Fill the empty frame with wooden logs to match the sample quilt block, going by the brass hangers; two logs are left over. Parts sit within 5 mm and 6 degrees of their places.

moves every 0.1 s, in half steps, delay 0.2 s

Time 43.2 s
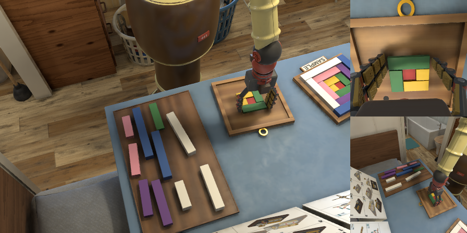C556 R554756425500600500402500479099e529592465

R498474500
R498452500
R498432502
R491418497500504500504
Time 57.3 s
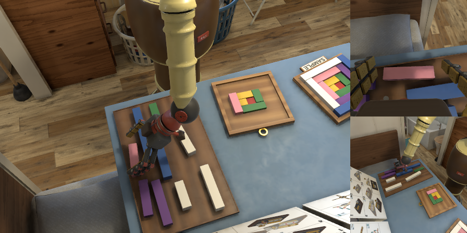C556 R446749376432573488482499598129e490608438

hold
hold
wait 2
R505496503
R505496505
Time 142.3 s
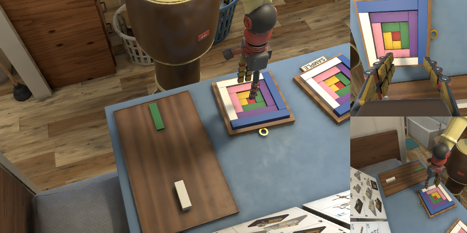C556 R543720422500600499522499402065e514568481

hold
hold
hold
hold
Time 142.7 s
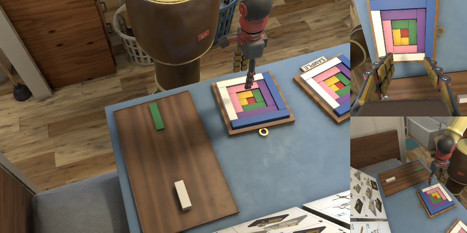C556 R541716427500600500522500402065e511565486

hold
hold
hold
hold
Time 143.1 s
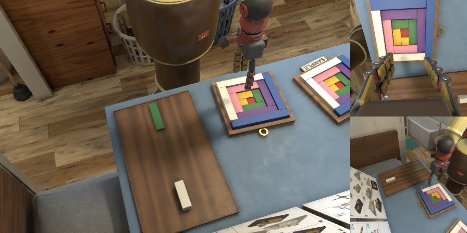C556 R541716427500600500522500402065e511565486

hold
hold
hold
hold
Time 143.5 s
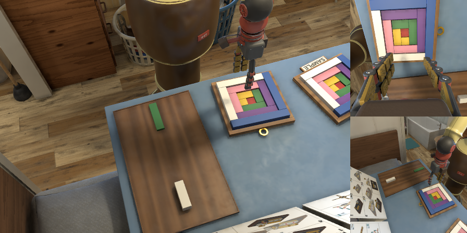C556 R541716427500600500522500402065e511565486

hold
hold
hold
hold
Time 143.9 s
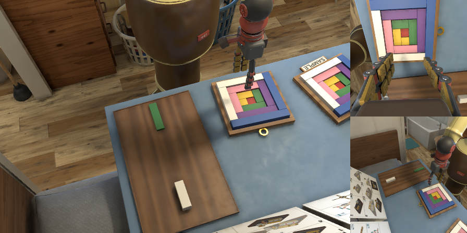C556 R541716427500600500522500402065e511565486

done
